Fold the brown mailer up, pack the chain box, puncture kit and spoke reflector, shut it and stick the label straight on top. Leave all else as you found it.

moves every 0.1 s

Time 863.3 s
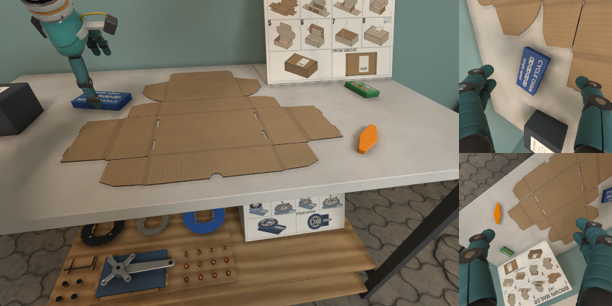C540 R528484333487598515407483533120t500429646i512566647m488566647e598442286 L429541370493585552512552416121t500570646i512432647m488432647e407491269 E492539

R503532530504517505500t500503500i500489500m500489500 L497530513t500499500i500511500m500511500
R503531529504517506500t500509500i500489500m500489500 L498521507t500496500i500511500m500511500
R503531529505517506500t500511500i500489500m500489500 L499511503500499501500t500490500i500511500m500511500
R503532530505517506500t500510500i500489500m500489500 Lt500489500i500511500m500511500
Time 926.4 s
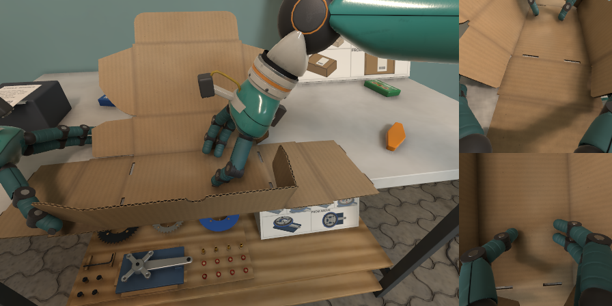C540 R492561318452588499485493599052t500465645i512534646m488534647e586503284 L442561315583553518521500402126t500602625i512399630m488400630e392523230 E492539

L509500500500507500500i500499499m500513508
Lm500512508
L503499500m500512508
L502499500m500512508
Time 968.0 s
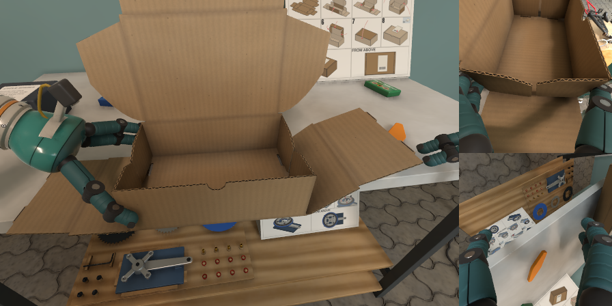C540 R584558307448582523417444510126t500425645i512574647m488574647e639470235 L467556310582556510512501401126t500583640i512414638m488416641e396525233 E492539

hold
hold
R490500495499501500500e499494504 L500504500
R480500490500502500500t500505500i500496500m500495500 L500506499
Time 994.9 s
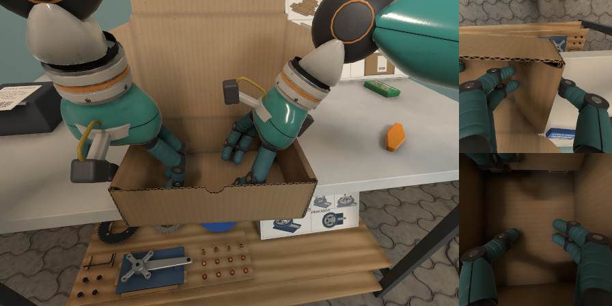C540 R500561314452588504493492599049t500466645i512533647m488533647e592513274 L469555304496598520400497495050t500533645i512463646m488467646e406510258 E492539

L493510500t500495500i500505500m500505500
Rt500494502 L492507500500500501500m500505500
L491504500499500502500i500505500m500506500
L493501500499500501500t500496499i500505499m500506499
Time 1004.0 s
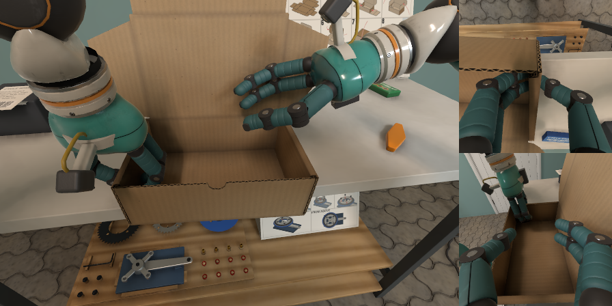C540 R505534315407537494495502600057t500462646i512536647m488536647e602523258 L465557305499598521400500495004t500509642i512487645m488488645e403510255 E492539

R522496500511487491500 L512505526500497500500
R516495500510487491500 L513505529500497500500t500489495
R513495499510487491500 L513504529500497500500
R512495499511487491500 L513504528500497501500
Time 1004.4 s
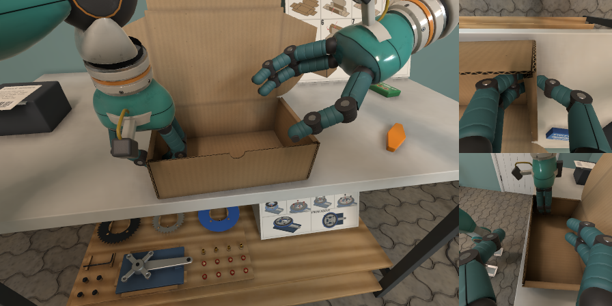C540 R515532314416551484473486595091t500445646i512554647m488553647e605516263 L471557317498598521400500490004t500508642i512485646m488488646e411508262 E492539

R511495499511487491500 L512504525500497501500
R511495499511487491500 L509504521
R512495499510487491500 L505504512
R512495499510487491500 L502504504500499500500t500491496i500505498
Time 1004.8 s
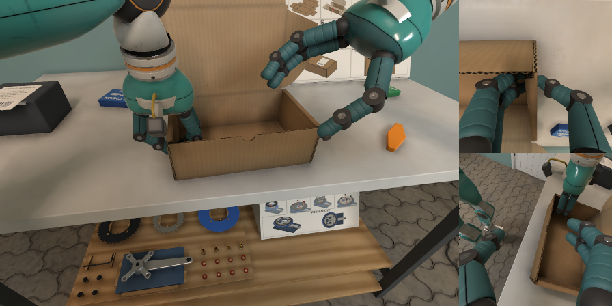C540 R520530313426563479455477586092t500445646i512554647m488554647e606509268 L475557325497598521401500488005t500508642i512485646m488488646e419506266 E492539

R511495499510487491500
R511495499511487491500
R511495499511487491500
R512495499510487491500 Lm500510496
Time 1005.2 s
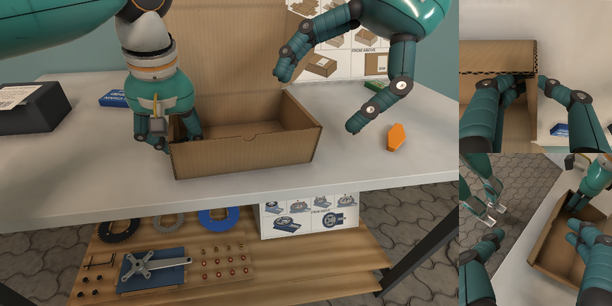C540 R526528312441578477434471569092t500445646i512554647m488554647e607502272 L475557326497598521401500487005t500509642i512486645m488488646e419506266 E492539

R512495498510487491500
R511496498510487491500
R511495498511487491500 L500504500499500500500
R512495499511487491500
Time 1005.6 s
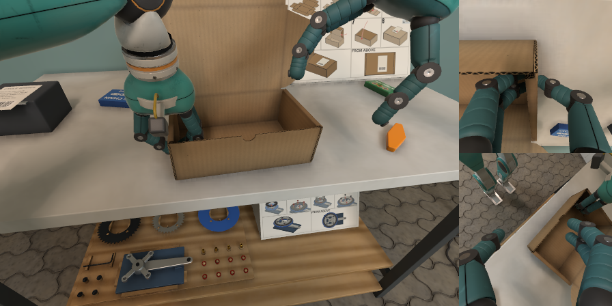C540 R531526311456588480418471550092t500445646i512554647m488554647e608497274 L475557326497598521401500487004t500508642i512486645m488488646e419506266 E492539

R512495498510487491500
R511496498510487491500
R511495498510487491500
R512496498510487491500
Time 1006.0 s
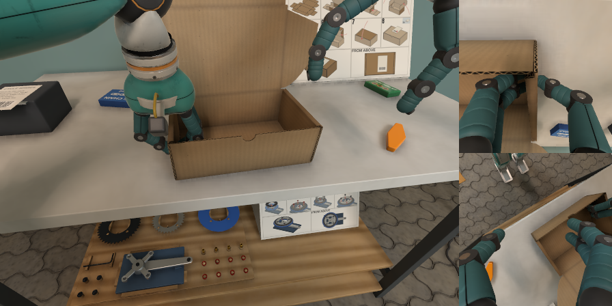C540 R536524311472595488407476528092t500445646i512554647m488554647e610492276 L475557326497598521401500487004t500508642i512486645m488488646e419506266 E492539

R511495498511487491500e507483501
R511496498511487491500e510475500
R512496498510487491500e509478499
R512496498510487491500
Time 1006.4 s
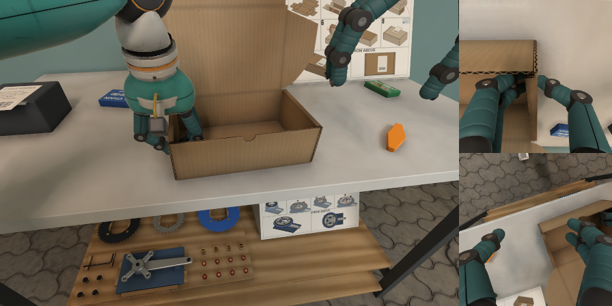C540 R542523310486599499401486506092t500445646i512554647m488554647e613483276 L475558326497598521401500487004t500509642i512486645m488488646e419506266 E492539

R511496497510487492500
R510496497509488492500
R508497498507491494500
R506498500505494496500
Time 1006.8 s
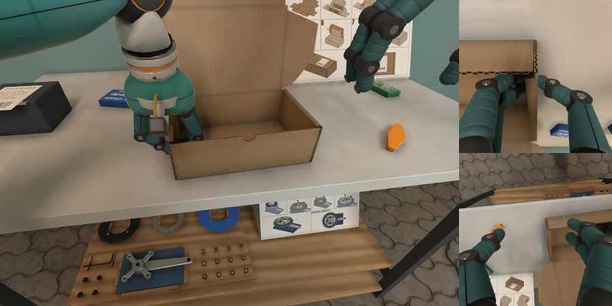C540 R546521309496599510401497489092t500445646i512554647m488554647e616480274 L475558326497598521401500487004t500508642i512486645m488488646e419506266 E492539

R503499500503497498500
R501500500
hold
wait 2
L500503501t500493497i500504499m500507498
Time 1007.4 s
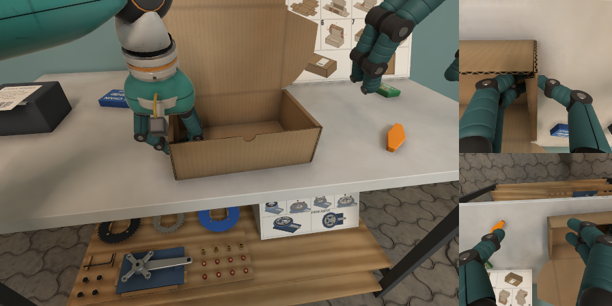C540 R547521309498599514401500485092t500445646i512554647m488554647e616479274 L475558326497598521401500487004t500509642i512486645m488488646e419506266 E492539

L500502502498499500500t500498499i500501499m500503499
L500501503t500501500i500499500m500499500
L499500503498499500500t500502500i500498500m500498500
L499498502t500503500i500497500m500497500
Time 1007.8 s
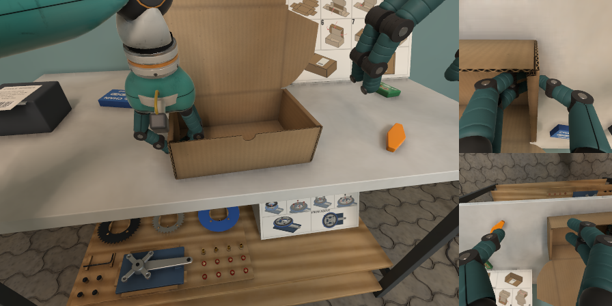C540 R547521309498599514401500486092t500445646i512554647m488554647e616479274 L475557326497598519401500487007t500510642i512485645m488487646e420506267 E492539

L500495502499500500500t500500499i500499500m500500499
L500486501t500505500i500495500m500495500
L500476501t500508502i500494501m500494501
L497464500t500517503i500486501m500486501
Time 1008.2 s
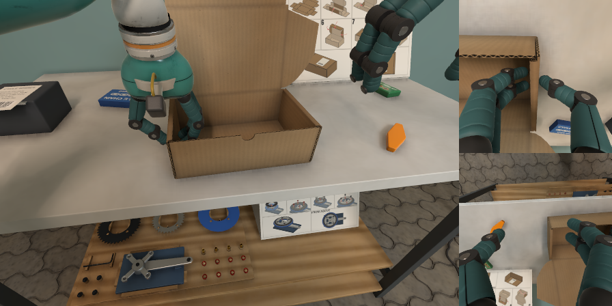C540 R547520309498599514401500485092t500445646i512554647m488554647e616479274 L475551327497598518401500487017t500515643i512480646m488482646e420503268 E492539

L493455498t500523503i500480501m500480501
L482453492501500500500t500527501i500475500m500475500
L472459486t500527500i500474500m500474500e465474498
L464469480501499500500i500484500e454466492
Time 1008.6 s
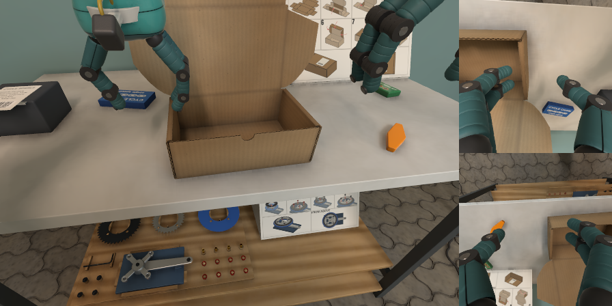C540 R547521309498599514401500485092t500445646i512554647m488554647e616479274 L468532323497598519401500487073t500545646i512454647m488456647e411494269 E492539

L461476475500499500500t500510500i500492500e450464485
L459484469498500500500e453475477
L459491465497500499500e457488472
L459493463496499499500
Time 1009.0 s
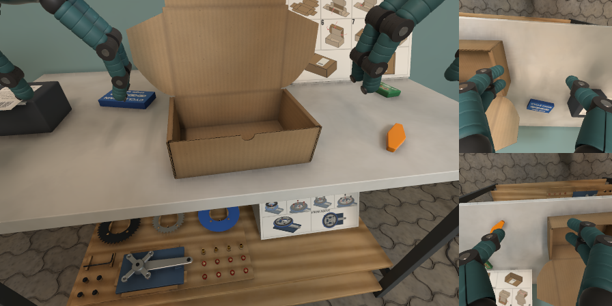C540 R547521309498599514401500485092t500445646i512554647m488554647e616479274 L451524311498598519401500486091t500555646i512447647m488447647e390483260 E492539

L459494464
L460493466497500500500
L463494467497500500500
L471496475497500500500
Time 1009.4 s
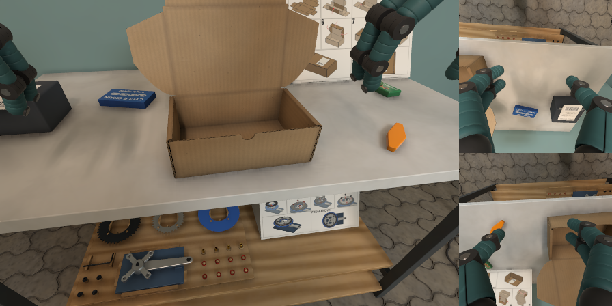C540 R547520309498599514401500485092t500445646i512554647m488554647e616479274 L436521298498599516401500486091t500555646i512446647m488446647e375479244 E492539

L480497483
L491499492
L497500497
hold
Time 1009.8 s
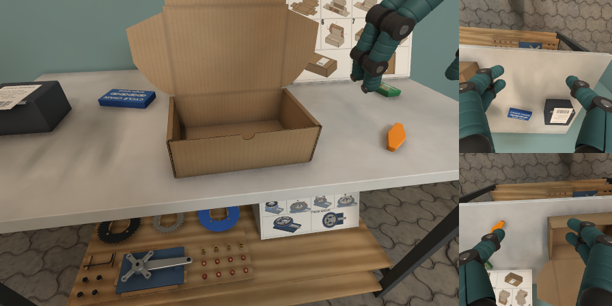C540 R547520309498599514401500486092t500445646i512554647m488554647e616479274 L428520291498599514401500486091t500555646i512446647m488446647e371476238 E492539

hold
B501500499
B509501495
B523503487
B538505479
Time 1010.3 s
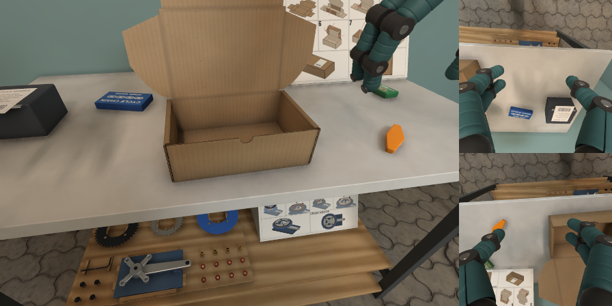C539 R547520309498599515401500485092t500445646i512554647m488554647e616479275 L428520291498599514401500486091t500555646i512446647m488446647e371477240 E492539

B549506472
B554506470
B552506471
B544505475
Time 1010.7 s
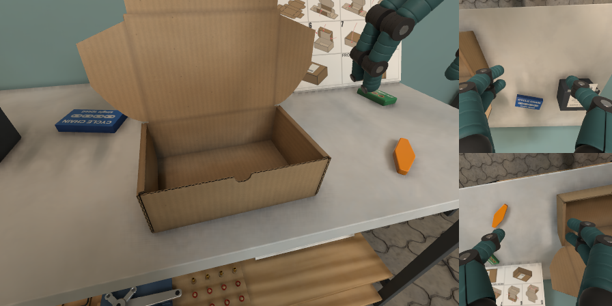C540 R547520309498599514401500485092t500445646i512554647m488554647e616479273 L428521291498599514401500486091t500555646i512446647m488446647e371476238 E492539

B531504482
B514502491
hold
hold
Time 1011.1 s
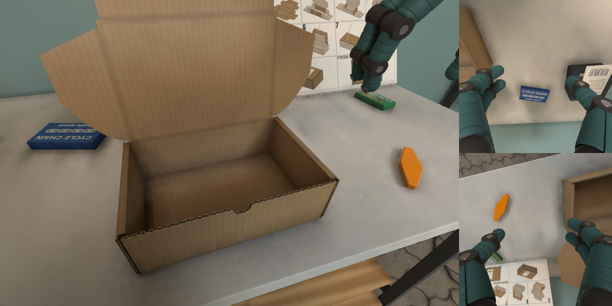C540 R547520309498599514401500486092t500445646i512554647m488554647e616479273 L428521291498599513401500486091t500555646i512446647m488446647e371476238 E492539

hold
hold
hold
hold
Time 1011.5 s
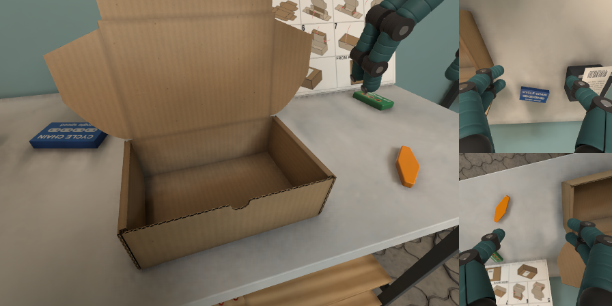C540 R547520309498599514401500486092t500445646i512554647m488554647e616479274 L428521291498599514401500486091t500555646i512446647m488446647e371476238 E492539

hold
hold
hold
R505504502499504500500t500505500i500498500m500498500 L500498505500496500500t500502500i500498500m500498500
